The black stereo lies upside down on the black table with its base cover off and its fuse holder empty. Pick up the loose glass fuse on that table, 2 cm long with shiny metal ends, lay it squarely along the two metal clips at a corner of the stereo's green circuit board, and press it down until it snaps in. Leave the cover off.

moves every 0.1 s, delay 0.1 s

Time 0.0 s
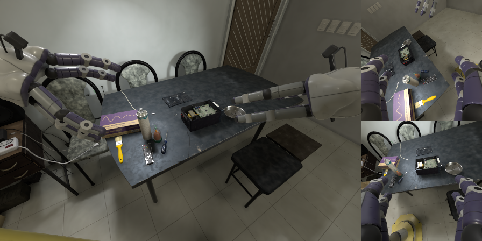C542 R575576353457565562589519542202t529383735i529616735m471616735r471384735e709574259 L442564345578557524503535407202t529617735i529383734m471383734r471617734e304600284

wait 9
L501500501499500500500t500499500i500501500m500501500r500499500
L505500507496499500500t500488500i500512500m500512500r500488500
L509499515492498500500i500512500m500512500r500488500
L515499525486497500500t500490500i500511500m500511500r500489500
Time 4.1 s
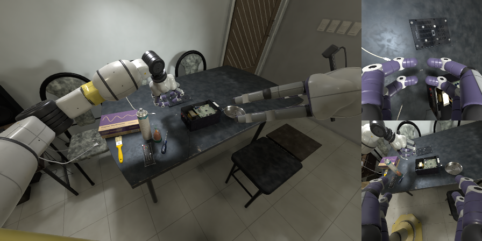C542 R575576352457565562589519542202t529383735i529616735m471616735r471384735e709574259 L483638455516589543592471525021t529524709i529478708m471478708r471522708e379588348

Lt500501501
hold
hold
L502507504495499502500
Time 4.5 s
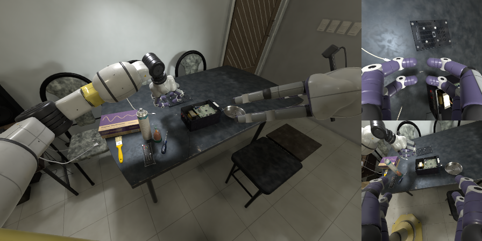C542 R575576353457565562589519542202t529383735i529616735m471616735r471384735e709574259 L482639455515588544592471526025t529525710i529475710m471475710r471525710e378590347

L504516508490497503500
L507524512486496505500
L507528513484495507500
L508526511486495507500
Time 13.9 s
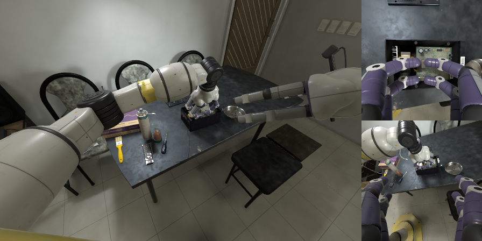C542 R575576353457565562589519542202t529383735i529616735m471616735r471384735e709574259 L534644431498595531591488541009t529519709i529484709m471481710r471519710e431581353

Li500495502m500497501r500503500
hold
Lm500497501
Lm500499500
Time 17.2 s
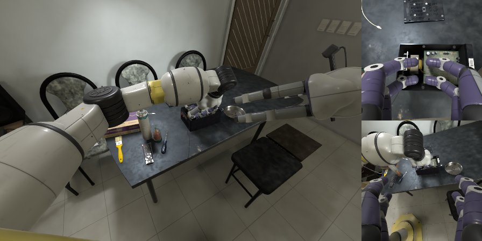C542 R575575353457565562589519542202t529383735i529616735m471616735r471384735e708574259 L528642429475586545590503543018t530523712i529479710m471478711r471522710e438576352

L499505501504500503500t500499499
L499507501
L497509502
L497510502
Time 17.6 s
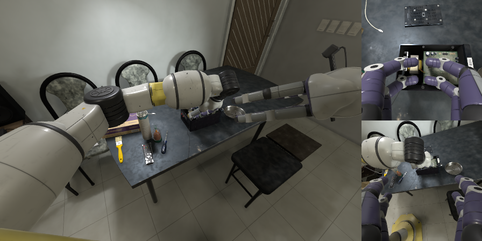C542 R575575353457565562589519542202t529383735i529616735m471616735r471384735e709574259 L529642429474583550590503543017t530522711i529479710m471478711r471521710e439576352

L497510502501499502500r500505505
L497511502
Lr500506506
L497511502
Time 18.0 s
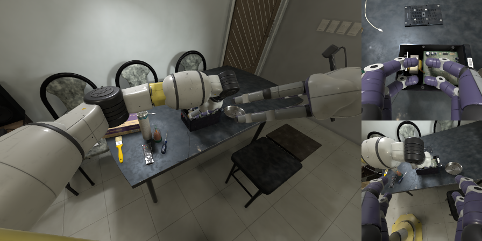C542 R575575353457565563589519542202t529383735i529616735m471616735r471384735e709574260 L529642429474583550590502543017t530522711i529479710m471478711r471520709e438576352

Lr500507507
hold
Lr500508507
L497510502
L497503502r500508508
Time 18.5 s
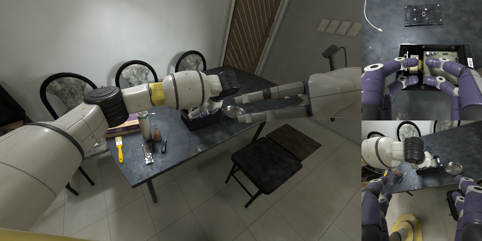C542 R575575353457565563589519542202t529383735i529616735m471616735r471384735e709574260 L529642429474583549590502543017t530522711i529479710m471478711r471520709e438577352

L497495501500500502500t500506500i500494500m500494500r500515508
L497483501500500499500t500516502i500482506m500483506r500530511
L497471499499501496500t500518514i500471524m500472524r500548526
L496463494497502491500t500526523i500473522m500473522r500533520
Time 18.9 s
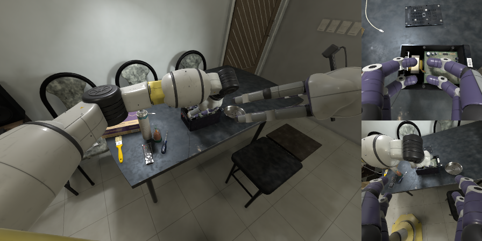C542 R575575352457565562589519542202t529383735i529616735m471616735r471384735e709574259 L528639429475583549590502543031t530529712i529472712m471471712r471534717e437575352

L494462491495503487500r500508509e464496505
L493467490494503484500i500494503r500491499e460500505
L494474490493503484500t500507503i500498501r500490498e462505503
L495481489493503484500t500501499
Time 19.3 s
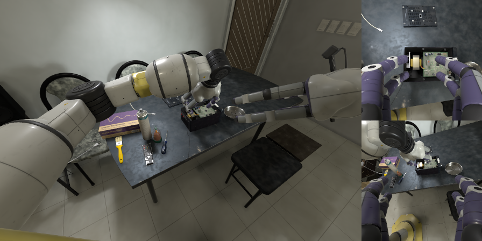C542 R575576353457565563589519542202t529383735i529616735m471616735r471384735e709574258 L527625425491589546591488539083t530554735i529445734m471445734r471561735e423572354

L495483490493503484500t500500499r500498500
L494487491494503486500
L496491493495503489500
L498496495496502492500
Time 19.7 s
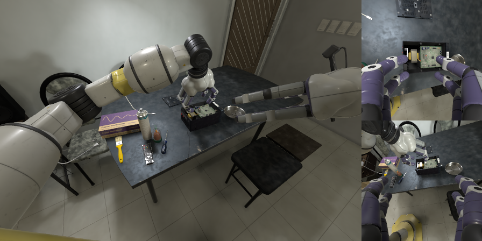C542 R575575353457565563589519542202t529383735i529616735m471616735r471384735e709574259 L526617421513591539588472537086t530556734i529444734m471445734r471556734e408576354

L499497497497501495500
hold
L500500499500500499500
L500501500
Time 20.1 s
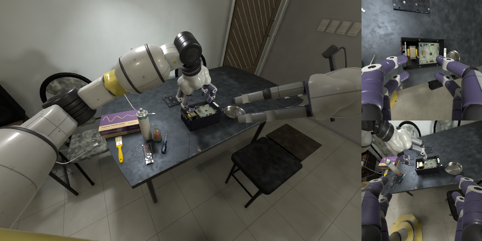C542 R575576353457565563589519542202t529383735i529616735m471616735r471384735e709574259 L526615419521591535587466536086t530556734i529444735m471445734r471556734e403579354

hold
hold
hold
hold
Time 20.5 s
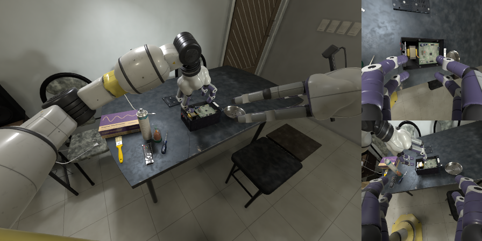C542 R575576353457565562589519542202t529383735i529616735m471616735r471384735e709574259 L526616419522591535587465536086t530556734i529444735m471445734r471556734e403580353

hold
hold
hold
hold
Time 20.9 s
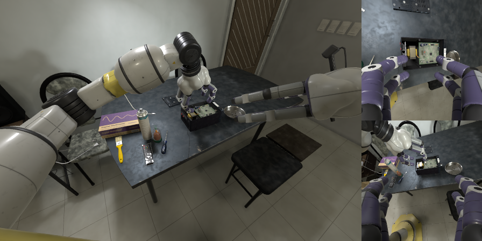C542 R575576353457565562589519542202t529383735i529616735m471616735r471384735e709574259 L526616419522591535587465536086t530556734i529444735m471445734r471556734e403580353

hold
hold
hold
hold
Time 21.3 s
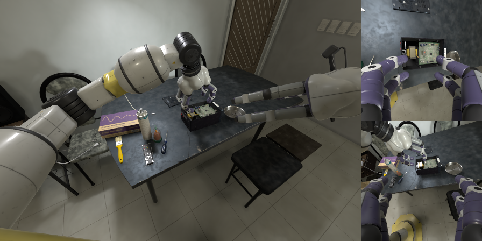C542 R575576353457565562589519542202t529383735i529616735m471616735r471384735e709574259 L526616419522591535587465536086t530556734i529444735m471445734r471556734e403580353

done
